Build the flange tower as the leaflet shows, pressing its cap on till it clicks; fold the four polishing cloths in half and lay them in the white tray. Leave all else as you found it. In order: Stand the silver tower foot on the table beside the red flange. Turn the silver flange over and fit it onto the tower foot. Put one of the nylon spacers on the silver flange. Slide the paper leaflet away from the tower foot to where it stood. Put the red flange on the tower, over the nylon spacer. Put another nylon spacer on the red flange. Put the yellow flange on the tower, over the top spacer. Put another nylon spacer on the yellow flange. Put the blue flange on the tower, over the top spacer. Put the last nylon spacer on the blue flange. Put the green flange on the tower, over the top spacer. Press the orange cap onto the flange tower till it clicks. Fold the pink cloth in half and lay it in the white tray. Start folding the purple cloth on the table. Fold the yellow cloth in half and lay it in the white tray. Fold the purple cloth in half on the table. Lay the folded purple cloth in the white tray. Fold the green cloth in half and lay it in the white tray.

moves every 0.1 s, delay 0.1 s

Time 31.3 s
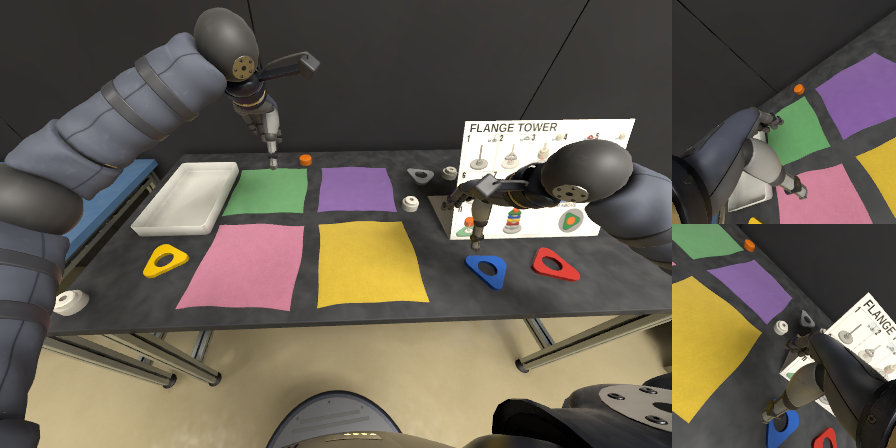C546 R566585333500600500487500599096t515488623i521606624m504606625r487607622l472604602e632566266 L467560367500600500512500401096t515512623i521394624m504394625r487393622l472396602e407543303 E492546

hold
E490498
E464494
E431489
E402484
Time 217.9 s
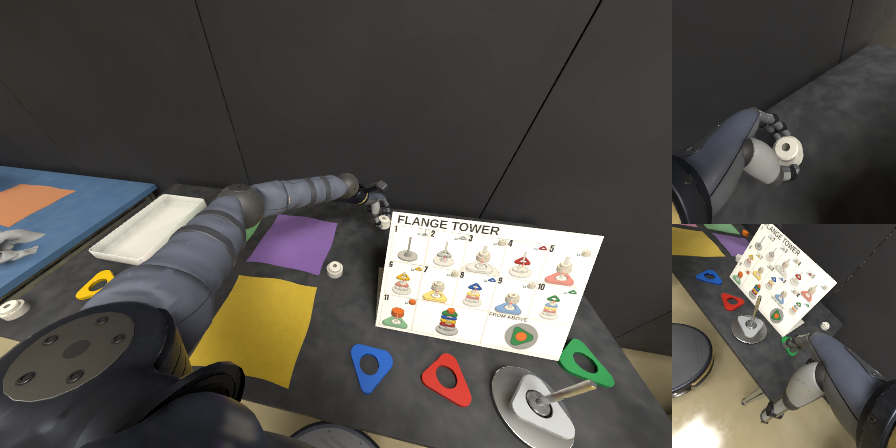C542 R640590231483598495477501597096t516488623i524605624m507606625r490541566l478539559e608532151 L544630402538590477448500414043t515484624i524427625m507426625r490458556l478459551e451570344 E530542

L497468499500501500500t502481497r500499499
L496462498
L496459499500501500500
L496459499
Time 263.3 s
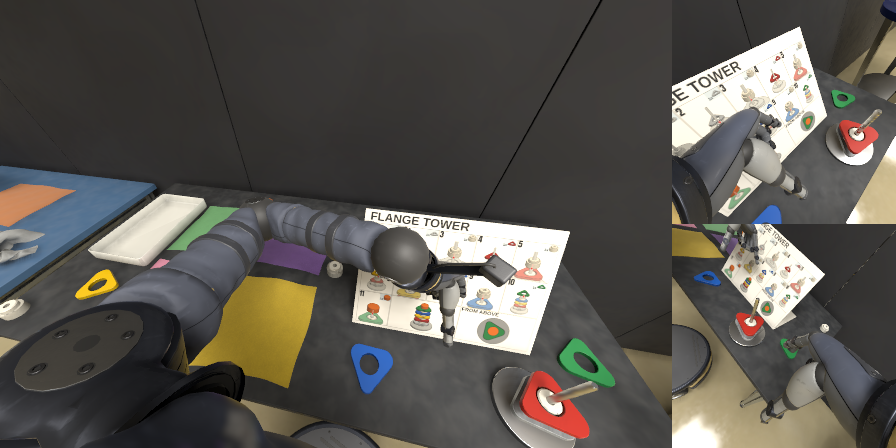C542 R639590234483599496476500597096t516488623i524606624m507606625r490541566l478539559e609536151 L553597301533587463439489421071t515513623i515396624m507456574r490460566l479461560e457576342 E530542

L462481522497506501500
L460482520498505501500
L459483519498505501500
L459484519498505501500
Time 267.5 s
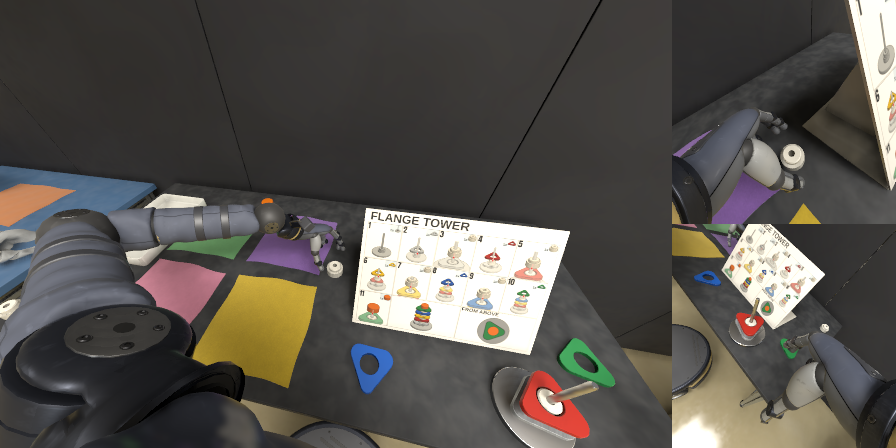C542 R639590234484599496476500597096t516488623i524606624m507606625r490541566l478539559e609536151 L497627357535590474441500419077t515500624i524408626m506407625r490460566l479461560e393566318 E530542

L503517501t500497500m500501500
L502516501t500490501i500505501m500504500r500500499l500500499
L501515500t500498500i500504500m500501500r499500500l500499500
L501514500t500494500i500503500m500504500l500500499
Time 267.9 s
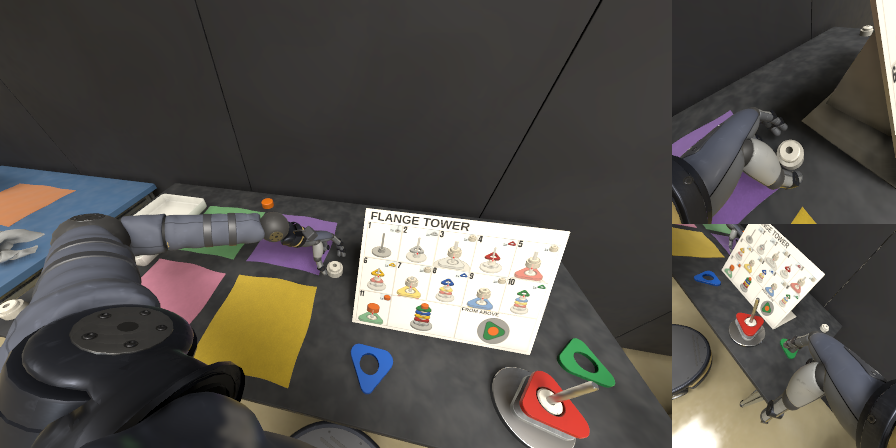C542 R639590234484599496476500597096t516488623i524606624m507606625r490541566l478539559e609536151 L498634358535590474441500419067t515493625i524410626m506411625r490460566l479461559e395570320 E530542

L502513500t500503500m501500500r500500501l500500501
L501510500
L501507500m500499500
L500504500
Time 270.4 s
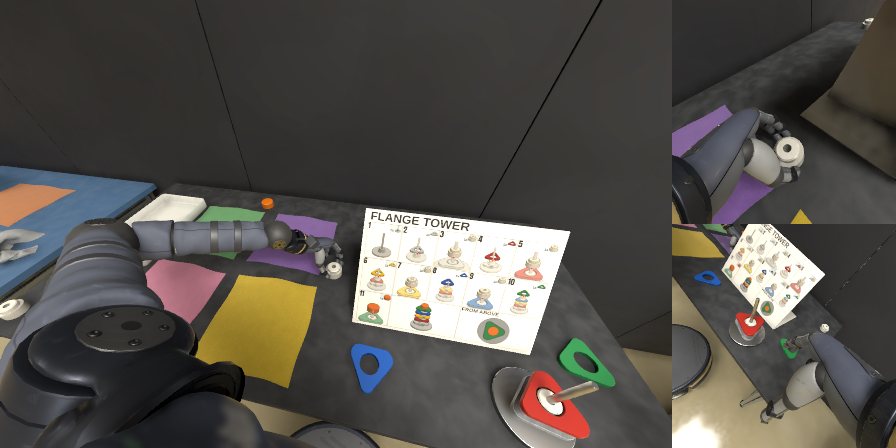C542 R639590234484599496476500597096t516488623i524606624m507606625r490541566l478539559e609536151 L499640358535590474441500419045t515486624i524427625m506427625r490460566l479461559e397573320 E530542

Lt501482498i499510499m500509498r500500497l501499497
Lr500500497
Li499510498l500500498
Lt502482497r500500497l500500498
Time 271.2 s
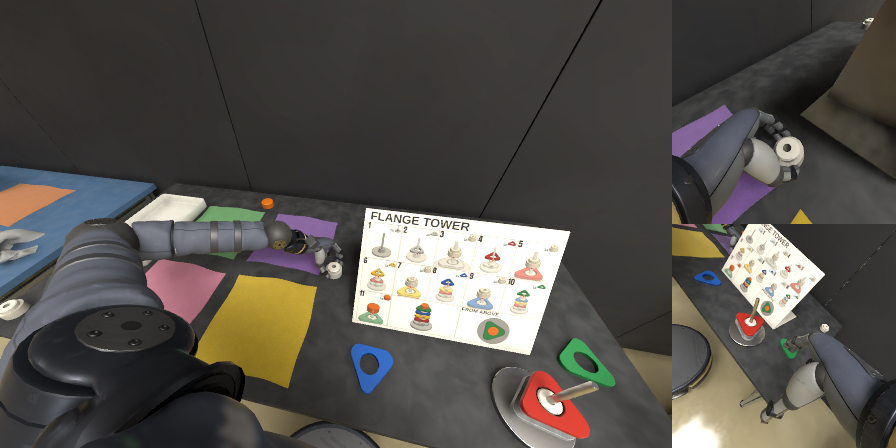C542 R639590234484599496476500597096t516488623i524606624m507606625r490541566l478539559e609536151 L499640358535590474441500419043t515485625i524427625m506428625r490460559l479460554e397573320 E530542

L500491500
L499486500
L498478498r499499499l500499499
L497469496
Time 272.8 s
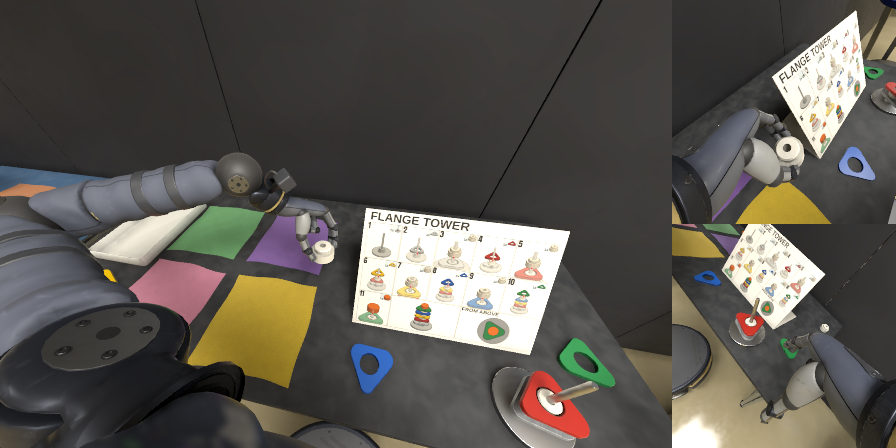C542 R639590234484599495476500597096t516488623i524606624m507606625r490541566l478539559e609536151 L494589332527588461431489428043t515485625i524427625m506428625r490458556l478458551e387555312 E530542

L532481481498503500500e531513534
L538484482499502500500e540510538
L540487482499502501500
L540491481
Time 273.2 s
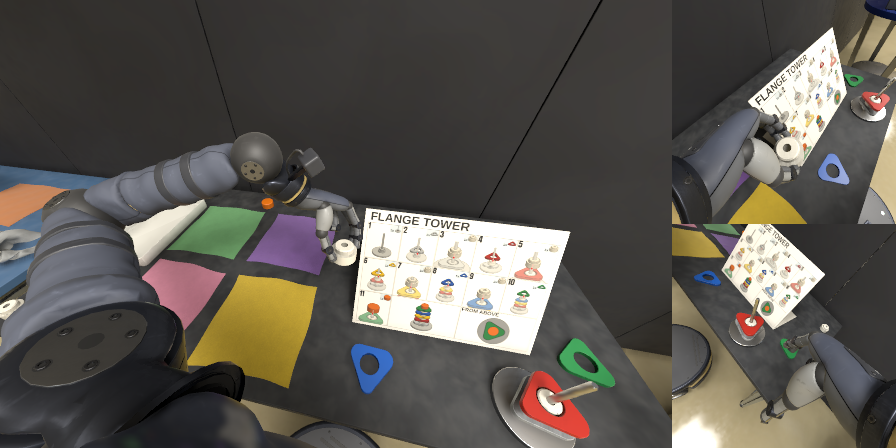C542 R639590234484599495476501597096t516488623i524606624m507606625r490541566l478539559e609536151 L506580323525587458429487431043t515485625i524427625m506428625r490458556l478458551e400560325 E530542

L540495480500500499500
L540500480501499499500
L540502480502498499500
L540503480
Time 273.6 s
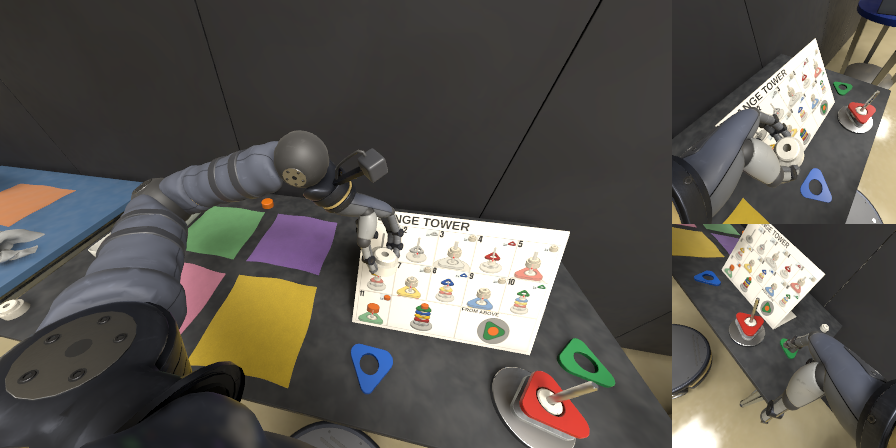C542 R639590234484599495476501597096t516488623i524606624m507606625r490541566l478539559e609536151 L524578315524587457428486432043t515485625i524427625m506428625r490458556l478458551e422563339 E530542

L540504479501498499500
L540505479502497499500
L539507478502497499500
L538508477502497499500e551498502
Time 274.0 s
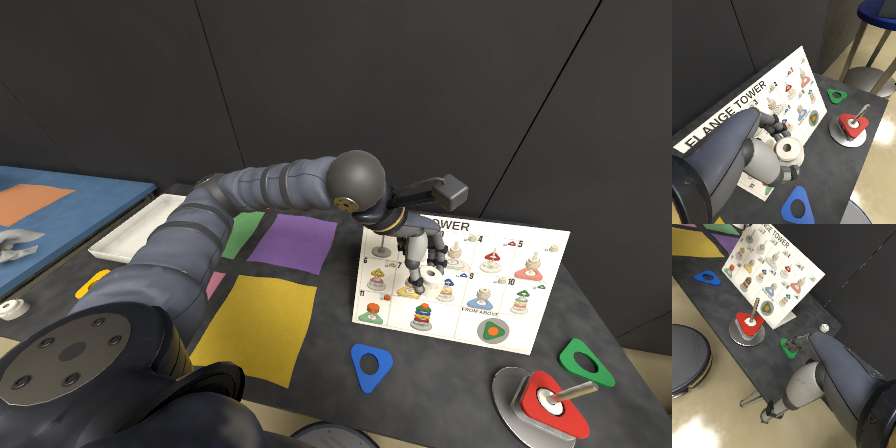C542 R639590234484599495476501597096t516488623i524606624m507606625r490541566l478539559e609536151 L541579306526588460430489429043t515485625i524427625m506428625r490458556l478458551e445564344 E530542

L538508477502497499500t503481497r500499500
L538508477503497498500
L538508477503497498500
L538509478502497498500
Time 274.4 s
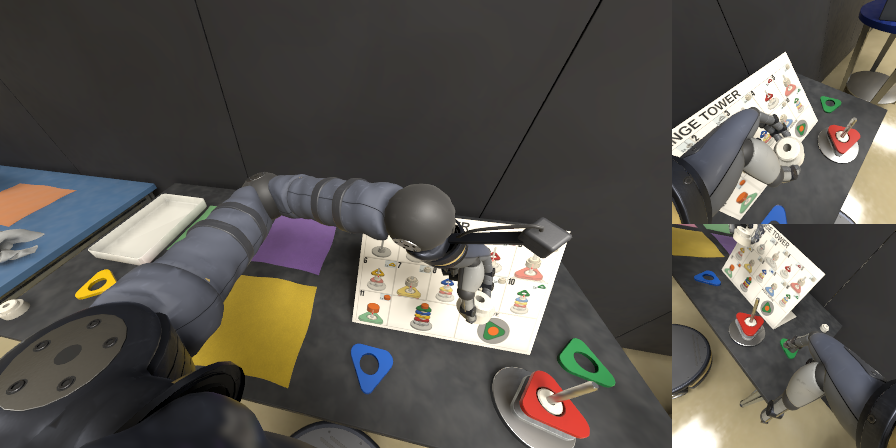C542 R639590234484599495476501597096t516488623i524606624m507606625r490541566l478539559e609536151 L558583296529589464433492426043t516485625i524427625m506428625r490457556l478458551e468564344 E530542

L538510479502496499500
L538510479503496499500e544498483
L538510479503496498500e541498481
L538510479503496498500e540500478
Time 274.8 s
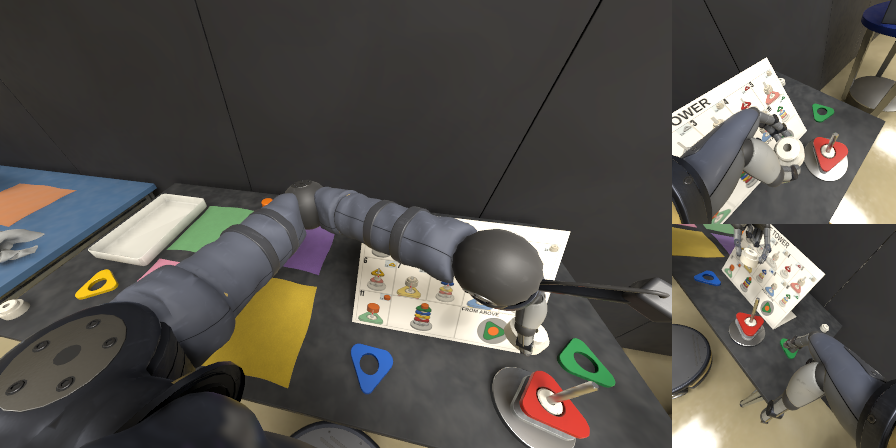C542 R639590234484599495476501597096t516488623i524606624m507606625r490541566l478539559e609536151 L575587286532589469437496422043t517485625i524427625m506428625r490457556l478458551e489564337 E530542

L533509482502497499500e533497480
L524506487502498499500e522488487
L513503494e512486493
L504501498t500481497e504492498
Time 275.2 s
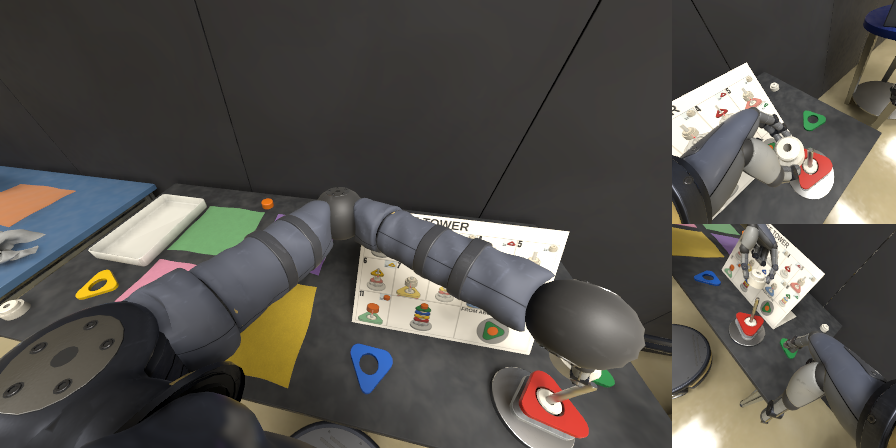C542 R639590234484599496476500597096t516488623i524606624m507606625r490541566l478539559e609536151 L590591278535590474441500419043t517485625i524427625m506428625r490457556l478458551e502562329 E530542

hold
hold
hold
L504501497e504497497
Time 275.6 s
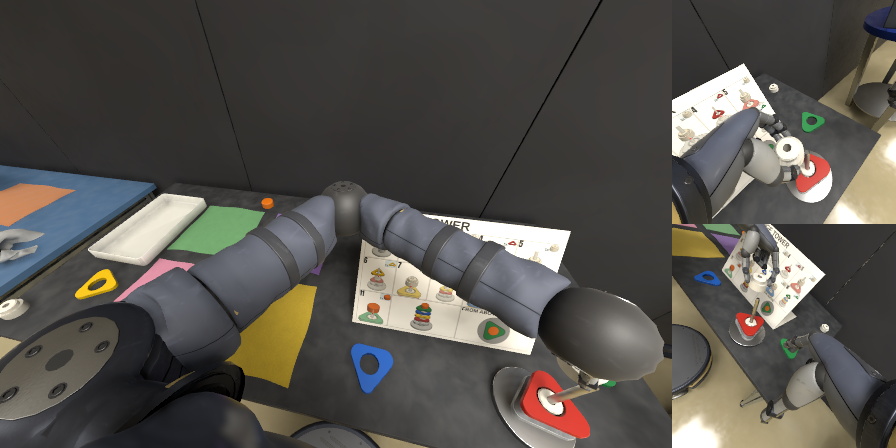C542 R639589234484599495476500597096t516488623i524606624m507606625r490541566l478539559e609536151 L591591278535590474441500419043t516485625i524427625m506428625r490457556l478458551e504560328 E530542

L508503494e508493494
L509503492500500501500e510489493
Re500500500 L509503493e510491493
L510502493e509497492
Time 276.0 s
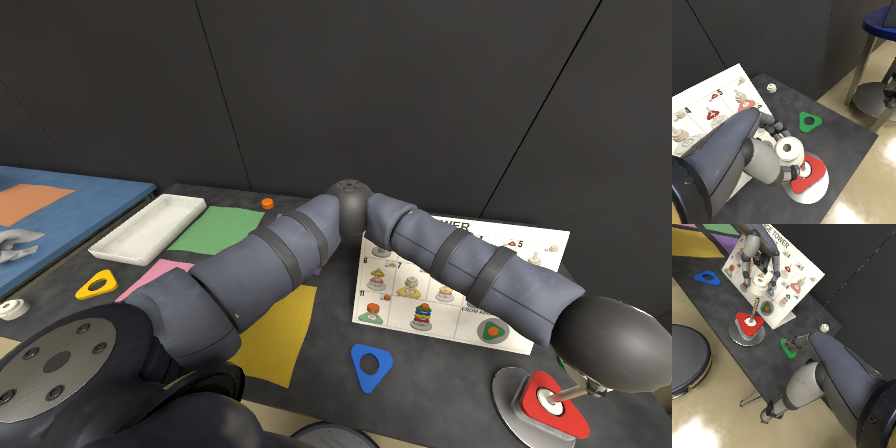C542 R639589234484599496476500597096t516488623i524606624m507606625r490541566l478539559e609536151 L594592276535590474441500419043t516485625i524427625m506428625r490457556l478458551e506557326 E530542

Re500497500 L509502493e509498492
hold
L501500499
hold
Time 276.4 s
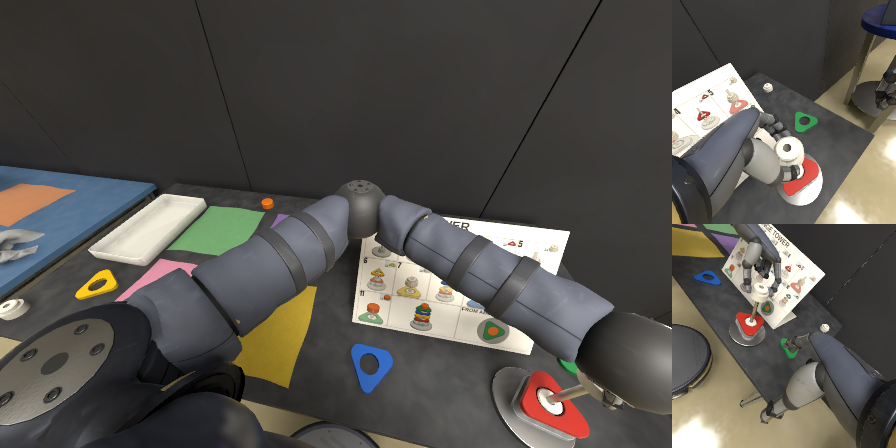C542 R639590234483599495476500597096t516488623i524606624m507606625r490541566l478539559e609536151 L597594273534590474441499419043t516485625i524427625m506428625r490457556l478458551e510556323 E530542

hold
hold
L500502500
L500504500
L500504500
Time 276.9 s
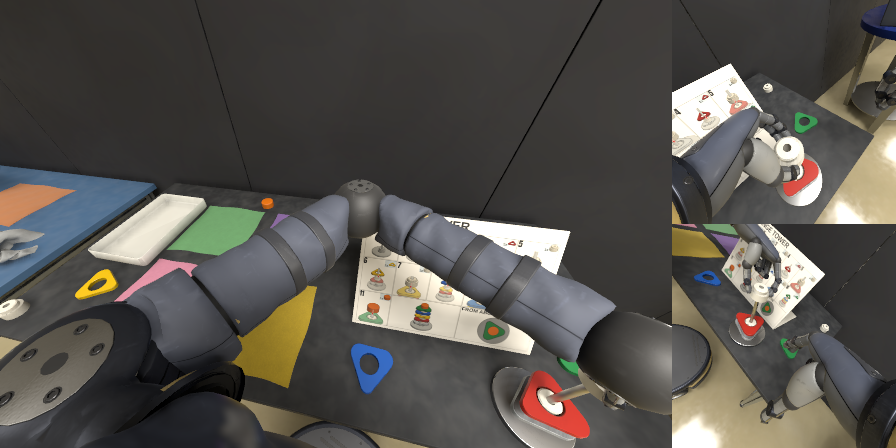C542 R639590234484599496476500597096t516488623i524606624m507606625r490541566l478539559e609536151 L597594273535590474441500419043t516485625i524427625m506428625r490457556l478458551e510556323 E530542

L499504500
L499504500
L500505500
L500505500
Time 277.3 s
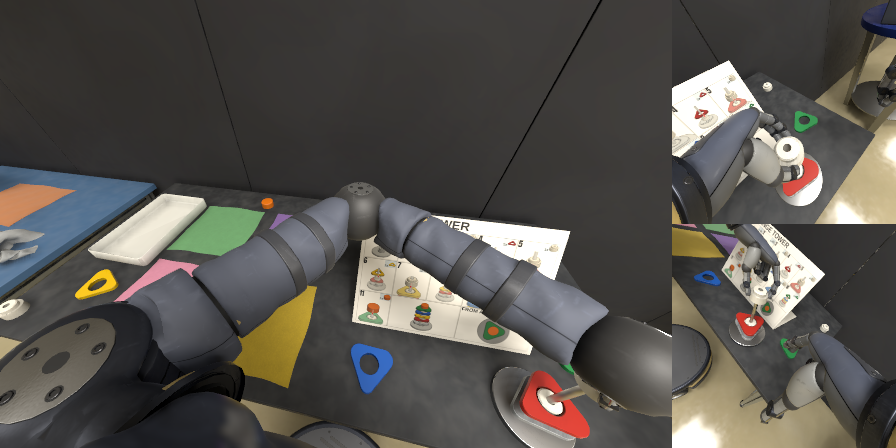C542 R639590234484599496476500597096t516488623i524606624m507606625r490541566l478539559e609536151 L597596273535590474441500419043t516485625i524427625m506428625r490457556l478458551e510558323 E530542

L499504500
L499504500
L500504500
hold
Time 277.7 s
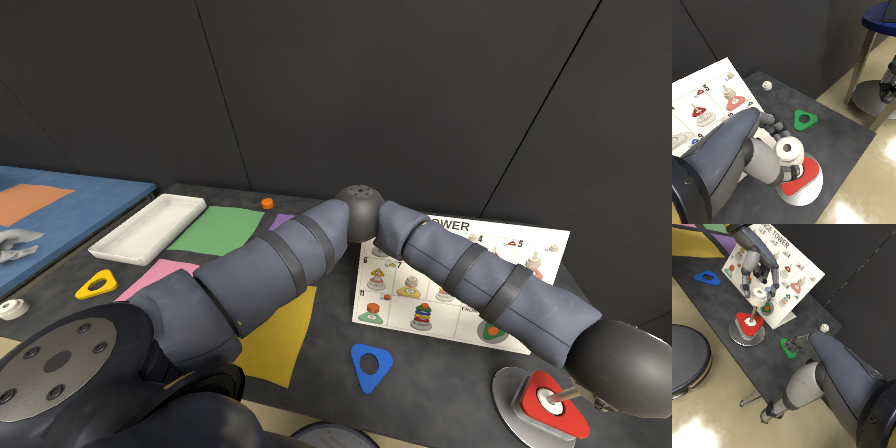C542 R639590234484599496476500597096t516488623i524606624m507606625r490541566l478539559e609536151 L597598273535590474441500419043t516485625i524427625m506428625r490457556l478458551e509559323 E530542

L500500500
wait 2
L499501500
L499503500
L500505500
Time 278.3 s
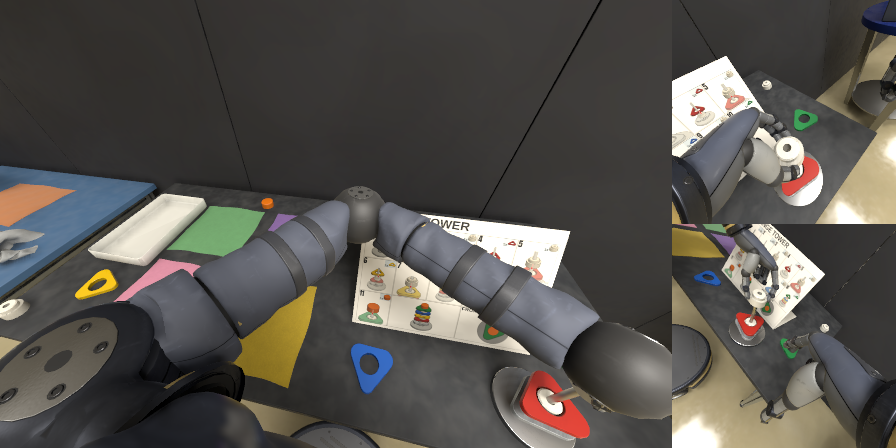C542 R639590234484599496476500597096t516488623i524606624m507606625r490541566l478539559e609536151 L597599273535590474441500419043t516485625i524427625m506428625r490457556l478458551e509559323 E530542

L500506500
L500506500
L499506500
L499505500
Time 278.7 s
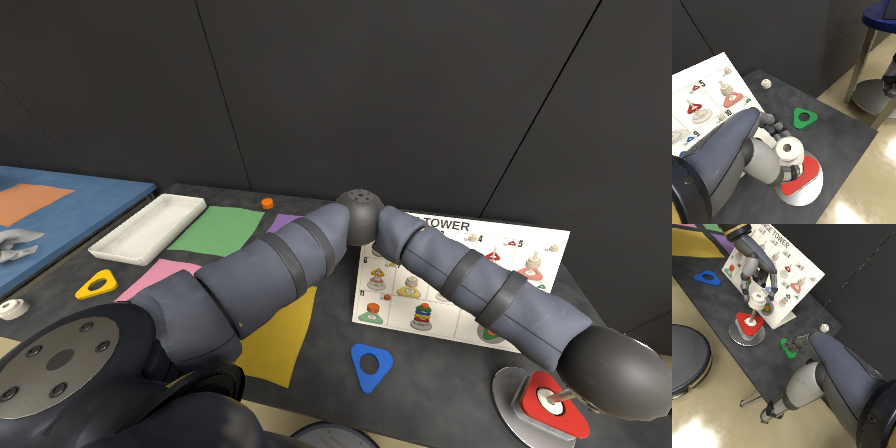C542 R639590234484599496476500597096t516488623i524606624m507606625r490541566l478539559e609536151 L597601273535590474441500419043t515485625i524427625m506428625r490457556l478458551e509561323 E530542

L500505500
L500505500
L500505500
L499506500
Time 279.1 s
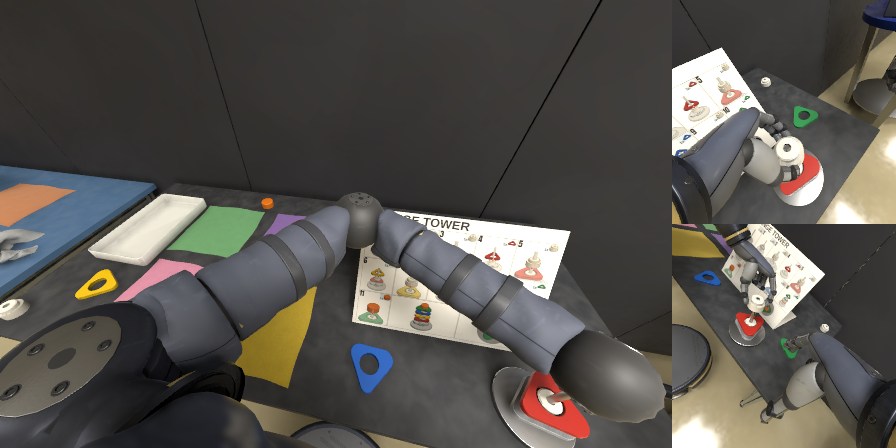C542 R639590234484599496476500597096t516488623i524606624m507606625r490541566l478539559e609536151 L597604273535590474441500419043t515485625i524427625m506428625r490457556l478458551e509562323 E530542

L499506500
L500505500
L500505500
L499506500
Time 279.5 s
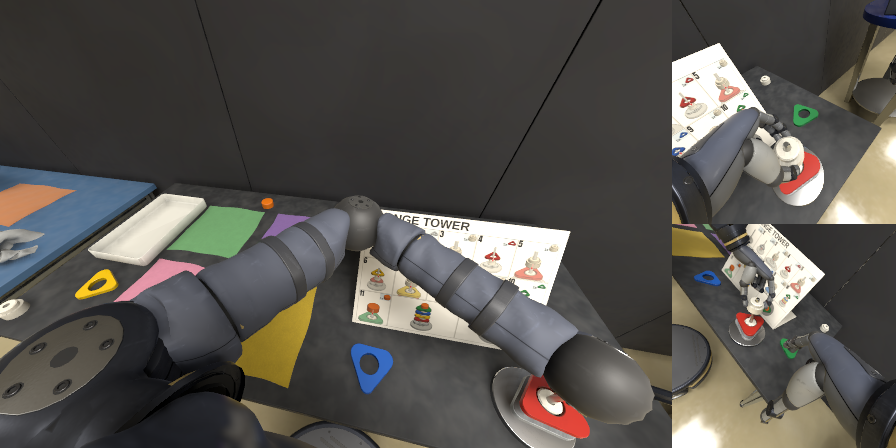C542 R639590234484599496476500597096t516488623i524606624m507606625r490541566l478539559e609536151 L597606273535590474441500419043t515485625i524427625m506428625r490457556l478458551e509564323 E530542

L499506500e499509499
L500505500e500509498
L500505500e500509498
L500505500e500508498
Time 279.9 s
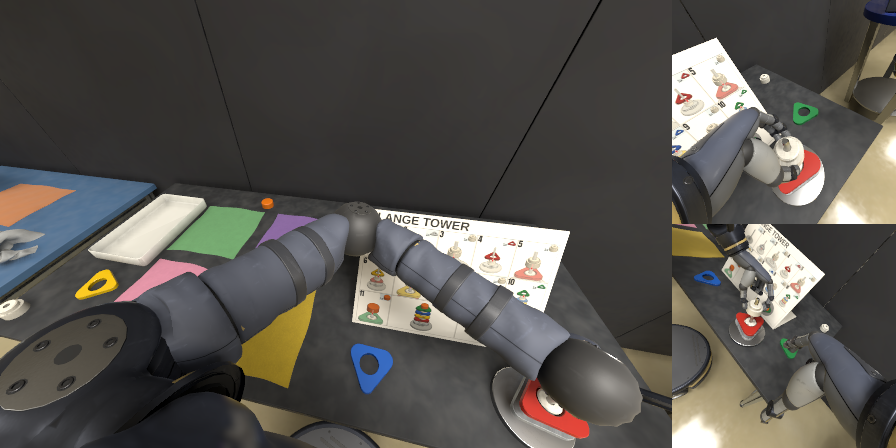C542 R639590234484599496476500597096t516488623i524606624m507606625r490541566l478539559e609536151 L597609273535590474441500419043t515485625i524427625m506428625r490457556l478458551e509567323 E530542

L500505500e500507498
L499506500
L499506500
L500505500
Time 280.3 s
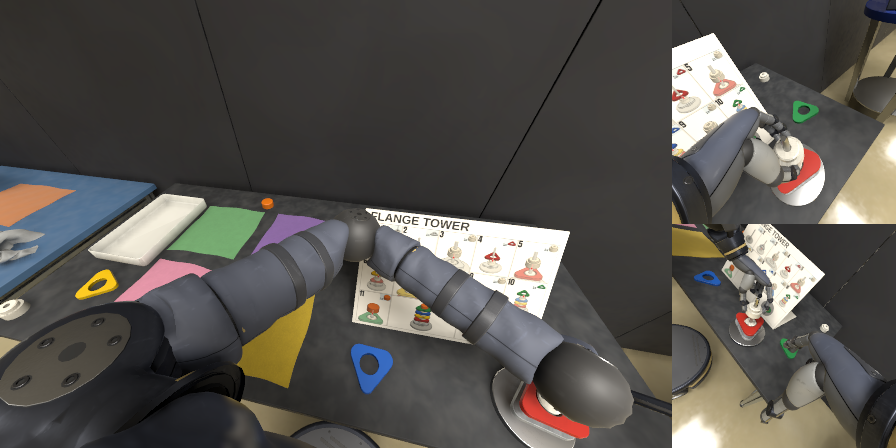C542 R639590234484599496476500597096t516488623i524606624m507606625r490541566l478539559e609536151 L597612273535590474441500419043t515485625i524427625m506428625r490457556l478458551e508570322 E530542

L500505500
L500505500
L499505500e499509498
L499506500e499511497
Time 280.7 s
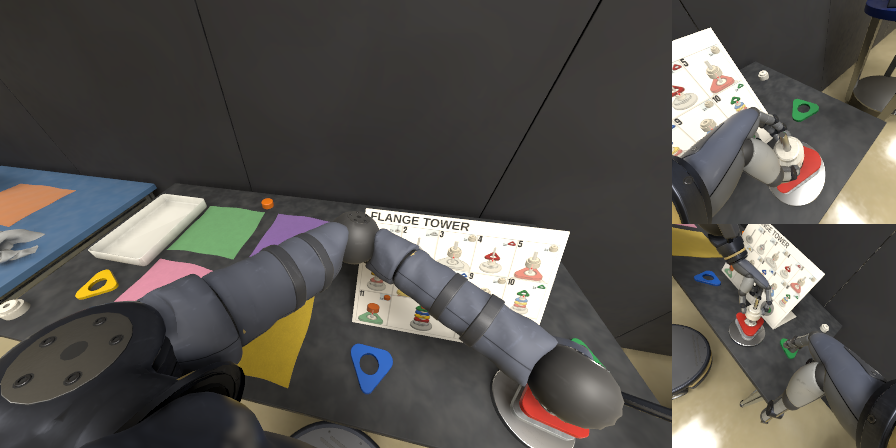C542 R639590234484599496476500597096t516488623i524606624m507606625r490541566l478539559e609536151 L597614273535590474441500419043t515485625i524427625m506428625r490457556l478458551e508572322 E530542

L500506500e499509498
L500505500e499508498
L499505500501500500500e499508498
L499505500e499507498
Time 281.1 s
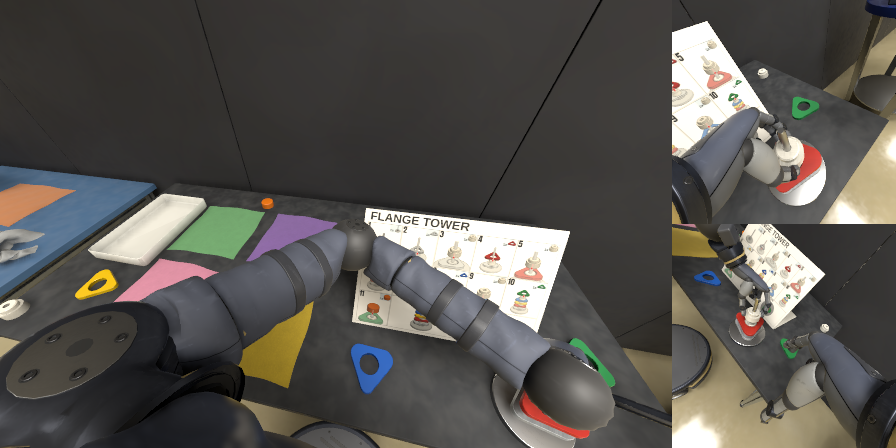C542 R639590234483599495476500597096t516488623i524606624m507606625r490541566l478539559e609536151 L597617273535590474441500419043t515485625i524427625m506428625r490457556l478458551e507576321 E530542

L500505500e499508498
L500505500e499507498
L499506500e498508498
L499506500e498508498
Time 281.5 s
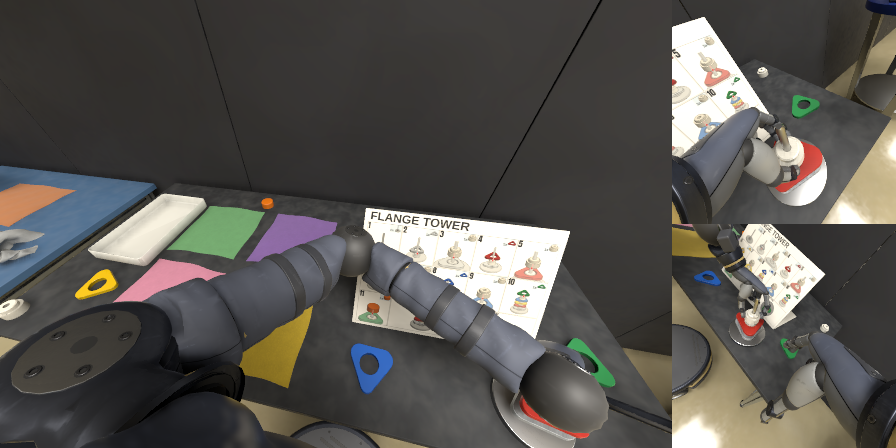C542 R639590234483599495476500597096t516488623i524606624m507606625r490541566l478539559e609536151 L597619273534591475441500419043t515485625i524427625m506428625r490457556l478458551e507579320 E530542

L500505500e498510497
L500505500e498509497
hold
hold
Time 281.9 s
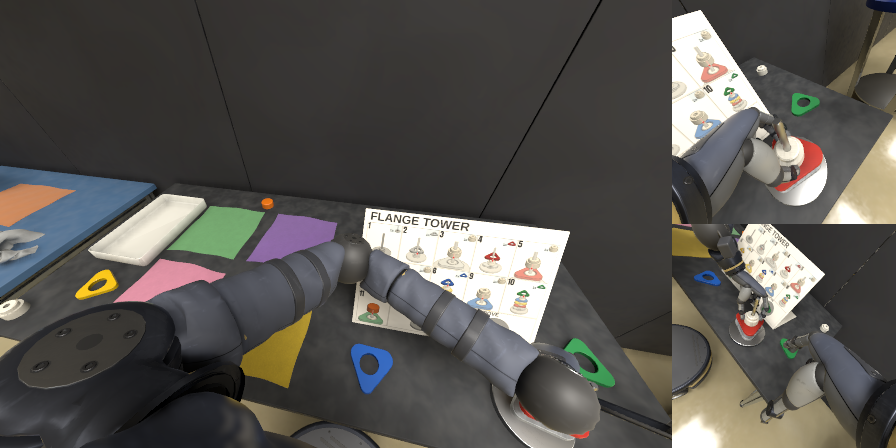C542 R639590234484599496476500597096t516488623i524606624m507606625r490541566l478539559e609536151 L597622273534591475441500419043t515485625i524427625m506428625r490457556l478458551e506583319 E530542

Lt502481497
hold
L499500500
L499501500
L500502500
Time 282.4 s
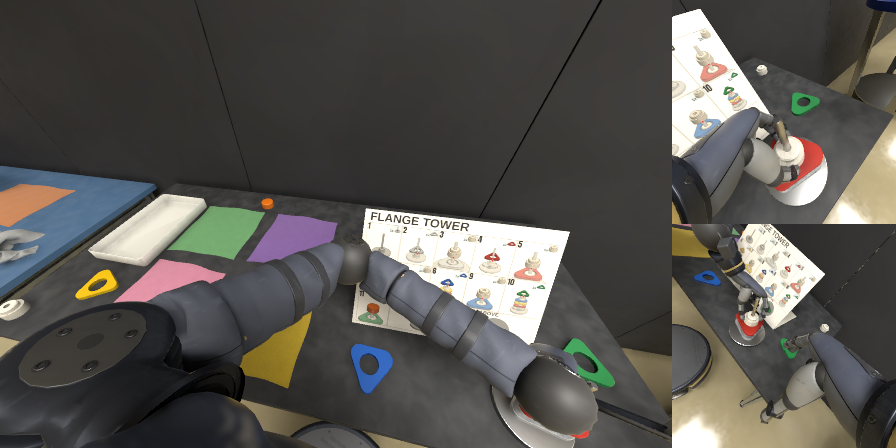C542 R639590234483599496476500597096t516488623i524606624m507606625r490541566l478539559e609536151 L597622273534590475441500419043t516485625i524427625m506428625r490457556l478458551e506583319 E530542

L500502500
L500502500
L500502500
L499502500
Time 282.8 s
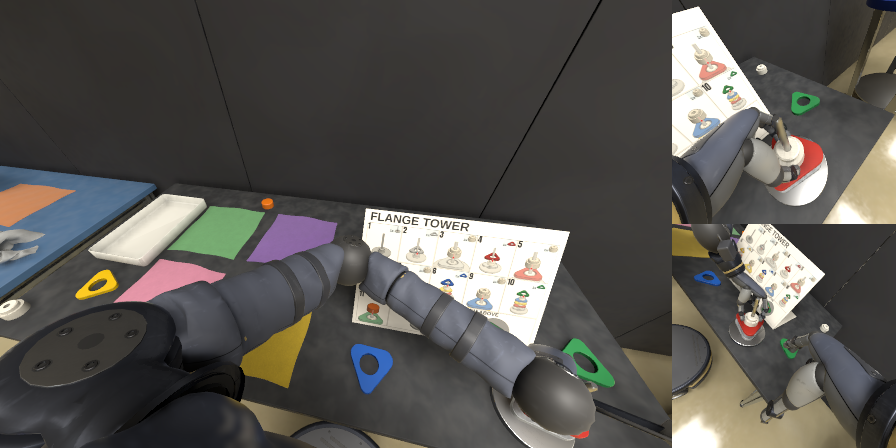C542 R639590234484599496476500597096t516488623i524606624m507606625r490541566l478539559e609536151 L597623273535590475441500419043t516485625i524427625m506428625r490457556l478458551e506584319 E530542

L499503500
L500504500
L500500500
hold
hold
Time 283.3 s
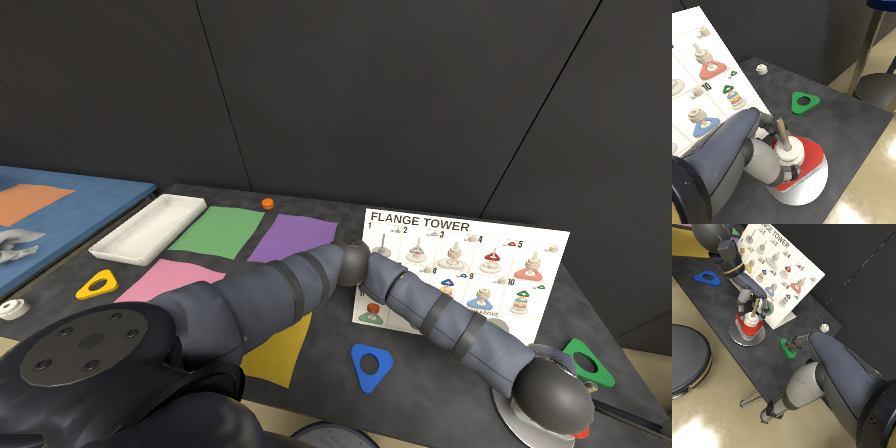C542 R639590234484599496476500597096t516488623i524606624m507606625r490541566l478539559e609536151 L597623273535590475441500419043t516485625i524427625m506428625r490457556l478458551e506584319 E530542

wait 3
Lt500482497
Lt500485498i498504500
Lt499498501i497492502m499516488r500500501
Lt499512502i496478502m499528469r500500503l500501501
Lt499520500i495471499m499527457r500503505l501502505
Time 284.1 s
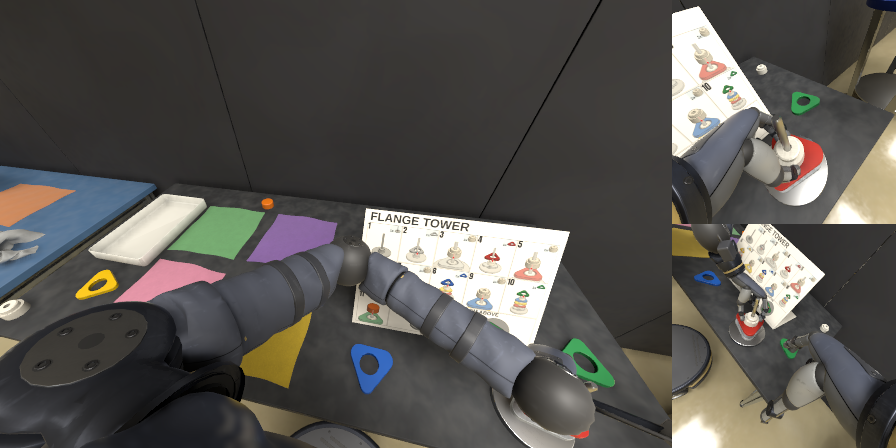C542 R639590234484599496476500597096t516488623i524606624m507606625r490541566l478539559e609536151 L597623273534591475441500419044t516486625i523426626m506428624r490457556l478458551e506584319 E530542

Lt499519498i495479497m501524456r500502507l500501505
Lt499513497i495488496r500501504l500501504
Lt499509498r500500502
Lm500501497r500500502l500500502
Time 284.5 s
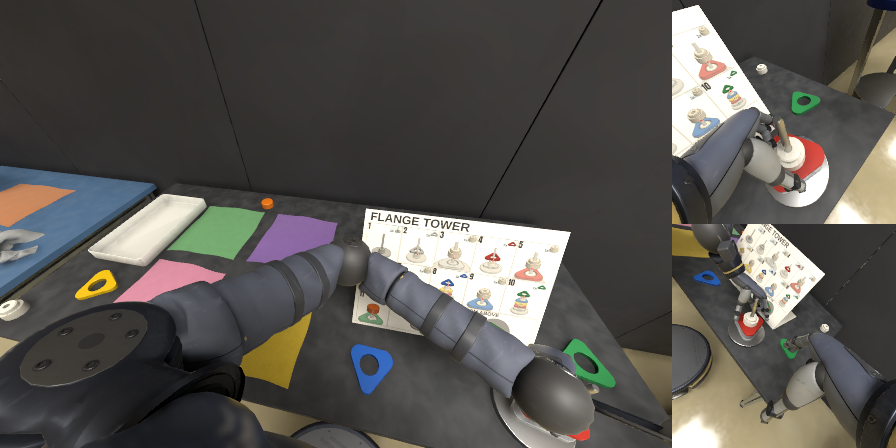C542 R639590234484599495476500597096t516488623i524606624m507606625r490541566l478539559e609536151 L597623273534590475441500419065t516507624i516398625m506456578r490459563l478460556e506584319 E530542

hold
Lm500500499r500500502
Ll501500501
Lr500501501
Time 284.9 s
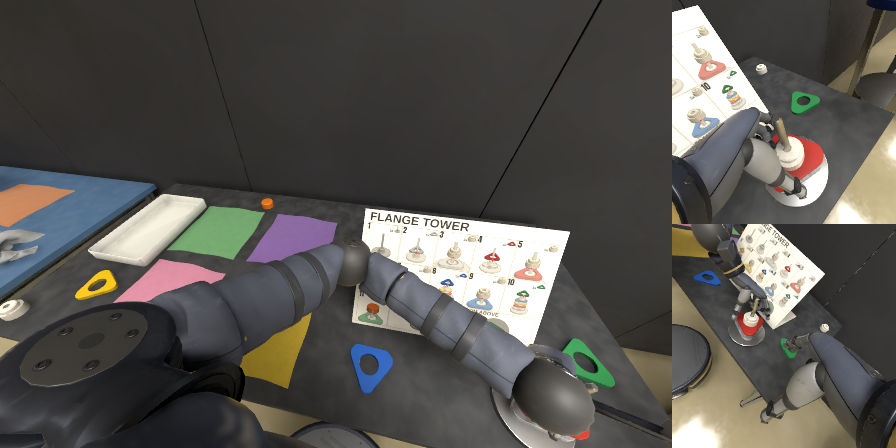C542 R639590234483599495476501597096t516488623i524606624m507606625r490541566l478539559e609536150 L597623273534591475441500419071t515512623i515395624m506457575r490459565l478460558e506584319 E530542

hold
Ll500501501
hold
hold
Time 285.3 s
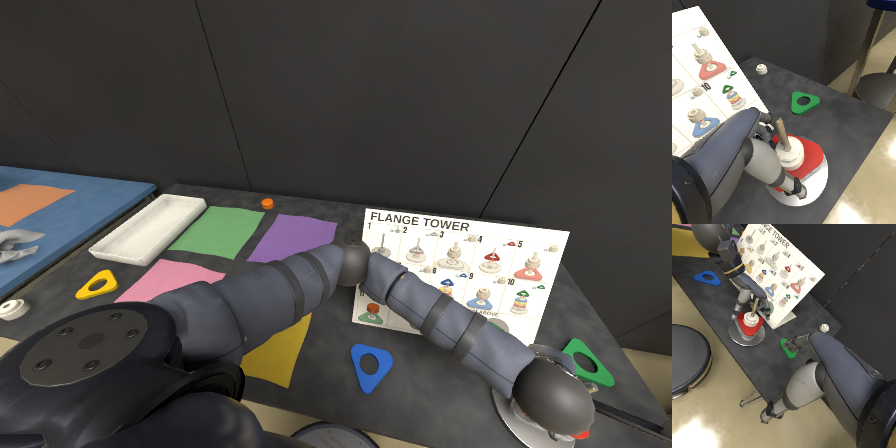C542 R639590234483599496476500597096t516488623i524606624m507606625r490541566l478539559e609536151 L597623273534591475441500419071t515512623i515395624m506456574r490460566l479460559e506584319 E530542

hold
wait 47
L491493505
L481485511500499501500
L473477519499498501500
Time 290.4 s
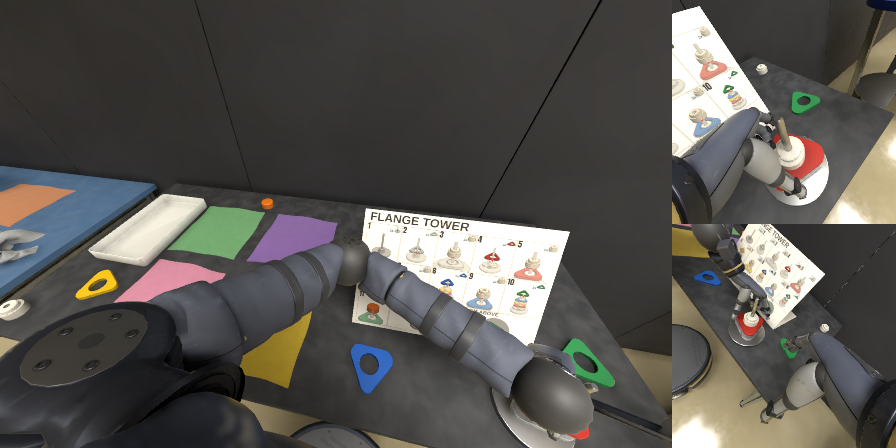C542 R639590234483599496476500597096t516488623i524606624m507606625r490541566l478539559e609536151 L596622274534591475441500419071t515512623i515395624m506456574r490460566l478461559e504584320 E530542

L470473526499496500500e476487523
L471471532499493501500e476484523
L474469534499491501500e477485520
L474468533499490501500e478485517
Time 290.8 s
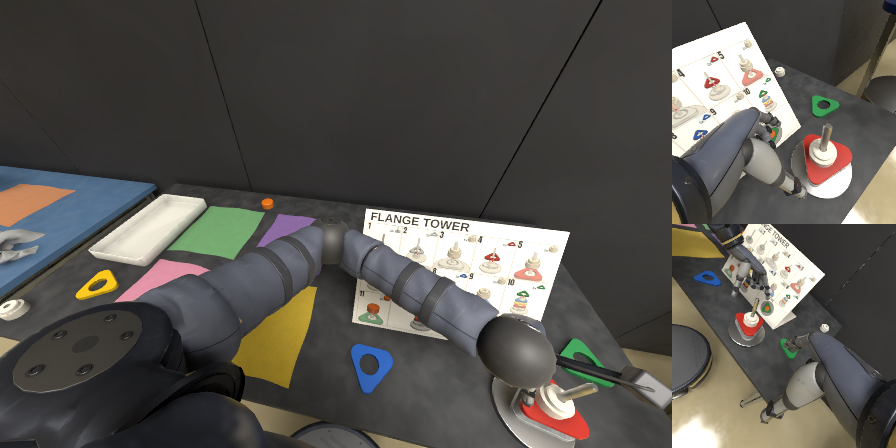C542 R639590234483599496476500597096t516488623i524606624m507606625r490541566l478539559e609536151 L584611284535590476447499415071t515512623i515395624m506456574r490460566l478461559e495579330 E530542

L472468531499489501500e478484516
L470467529499490500500e476485515
L469467528500490500500e476485514
L469468528500489500500e476483513
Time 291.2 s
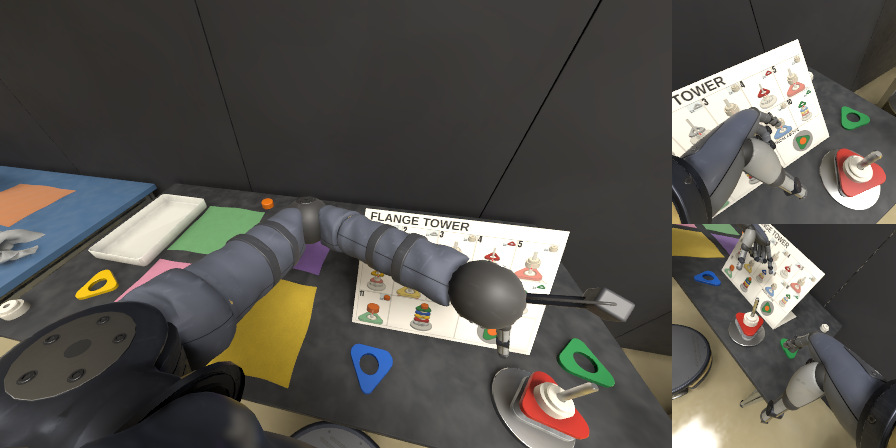C542 R639590234483599496476500597096t516488623i524606624m507606625r490541566l478539559e609536151 L572597298539590481460497408071t515512623i515395624m506456574r490460566l478461559e485572337 E530542

L468469528500489500500e475481512
L467470528500489500500e468469514
L466471528500489499500e462457513
Re500500500 L464471526500488499500e459452509
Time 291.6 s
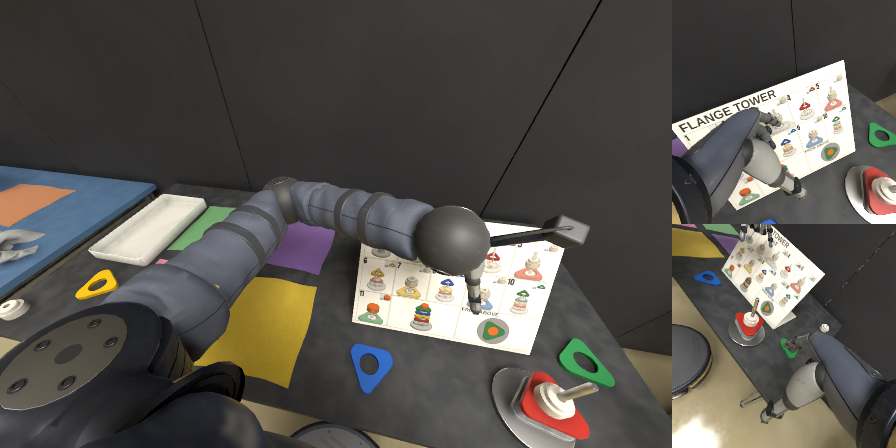C542 R639590234483599496476500597096t516488623i524606624m507606625r490541566l478539559e609536151 L558583311542590487475498403071t515512623i515395624m506456574r490460566l478461559e473563343 E530542

L462471524500488499500e458456504
L461473522500488499500e458465500
L460476522500488499500e456472497
L459482526499487499500e453479494
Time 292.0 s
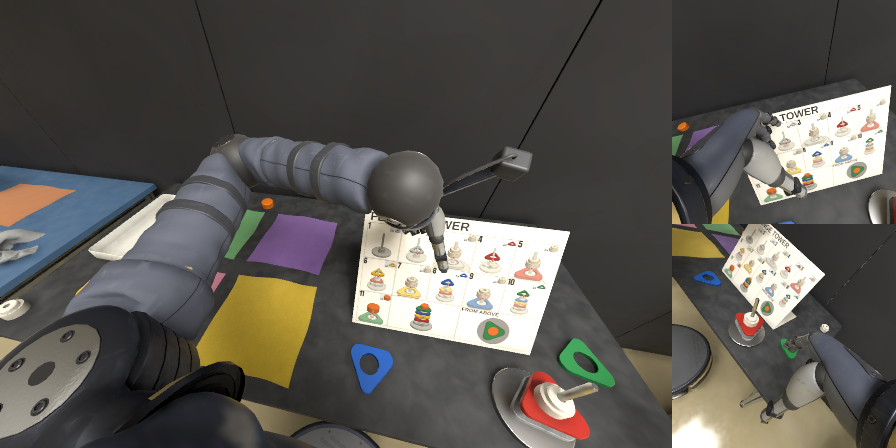C542 R639590234483599496476500597096t516488623i524606624m507606625r490541566l478539559e609536151 L542571322546589495493498400071t515512623i515395624m506456574r490460566l478461559e455545345 E530542

L459487529498486499500e454491493
L458490529498486499500e456500492
L456492527498485499500e457503490
L455494525498485498500e457505487
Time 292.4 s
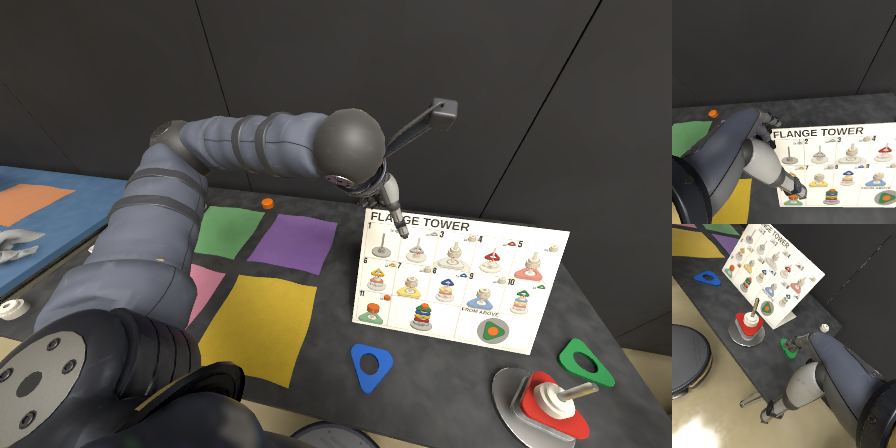C542 R639590234483599496476500597096t516488623i524606624m507606625r490541566l478539559e609536151 L525564335548588503513496401071t515512623i515395624m506456574r490460566l478461559e435540342 E530542

L454496523498485498500e457506484
L454501523497484499500
L454506523496484499500
L454509522496484499500
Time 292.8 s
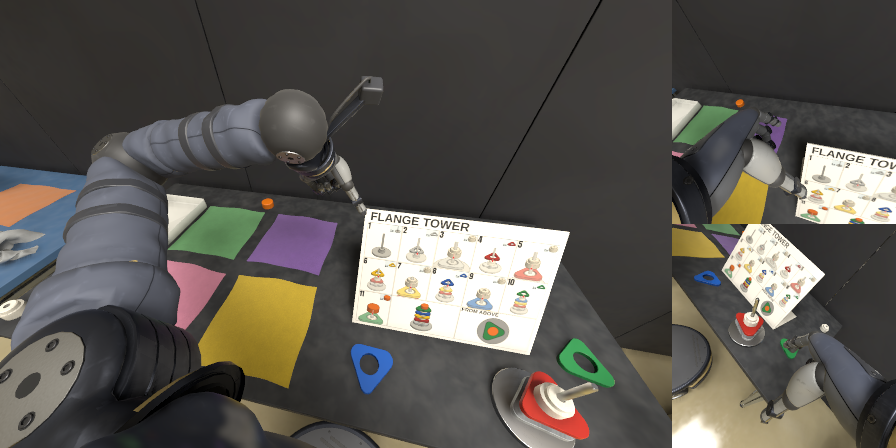C542 R639590234483599496476500597096t516488623i524606624m507606625r490541566l478539559e609536151 L505563346549586511536491407071t515512623i515395624m506456574r490460566l478461559e416543336 E530542

L453511520497484500500
L452511518497484500500
L452512515497484500500
L452513514497483500500
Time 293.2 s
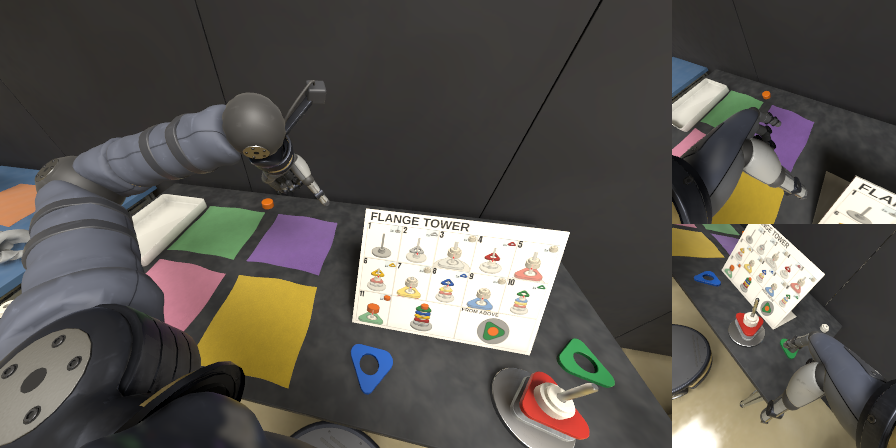C542 R639590234483599496476500597096t516488623i524606624m507606625r490541566l478539559e609536151 L484567355547587517557486419071t515512623i515395624m506456574r490460566l478461559e400548326 E530542

L453515514497483500500
L453516513497483500500
L452517512497483501500
L452517509497484501500
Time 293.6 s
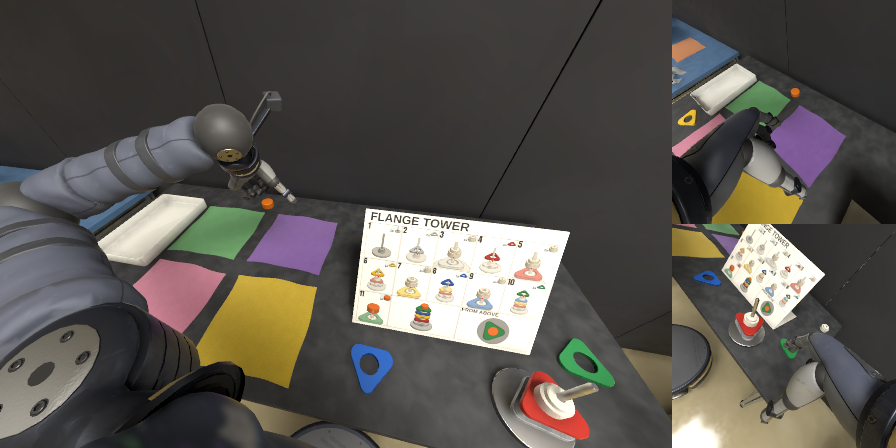C542 R639590234483599496476500597096t516488623i524606624m507606625r490541566l478539559e609536151 L463574362542587524575482437071t515512623i515395624m506456574r490460566l478461559e388551314 E530542

L452516506497484501500
L451516505497483501500
L451517504497483501500
L452518504497484501500
